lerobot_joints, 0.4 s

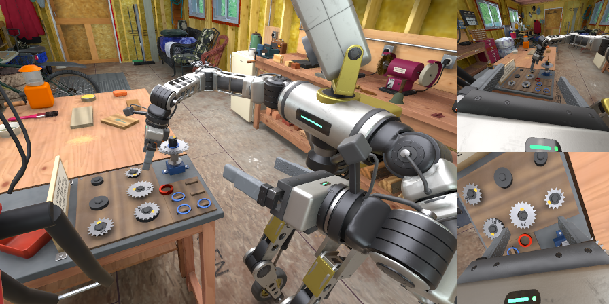R joints 87 65 -85 111 -108 82 59, 481 -310 111, 35 -8 -93, -22 -98 0, 98. L joints 24 55 3 124 -54 59 -50, 374 154 324, 23 -97 -7, -94 -20 -27, 110. Torso joints 410. Base. Camera 573 421 549, -41 -76 -51, -89 46 2
{"right_j1.pos": 87.1, "right_j2.pos": 65.4, "right_j3.pos": -84.6, "right_j4.pos": 110.7, "right_j5.pos": -107.8, "right_j6.pos": 81.9, "right_j7.pos": 58.5, "right_grip.pos": 89, "left_j1.pos": 24.5, "left_j2.pos": 54.8, "left_j3.pos": 3.4, "left_j4.pos": 124.1, "left_j5.pos": -54.4, "left_j6.pos": 59.4, "left_j7.pos": -50.2, "left_grip.pos": 100, "t1.pos": 410.4, "forward.pos": 0.0, "left.pos": 0.0, "turn_left.pos": 0.0}

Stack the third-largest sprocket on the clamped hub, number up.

{"right_j1.pos": 81.1, "right_j2.pos": 55.8, "right_j3.pos": -87.0, "right_j4.pos": 98.0, "right_j5.pos": -109.5, "right_j6.pos": 74.7, "right_j7.pos": 50.6, "right_grip.pos": 89, "left_j1.pos": 24.6, "left_j2.pos": 54.8, "left_j3.pos": 3.4, "left_j4.pos": 124.1, "left_j5.pos": -54.3, "left_j6.pos": 59.5, "left_j7.pos": -50.2, "left_grip.pos": 100, "t1.pos": 410.3, "forward.pos": -0.2, "left.pos": 0.0, "turn_left.pos": 0.0}
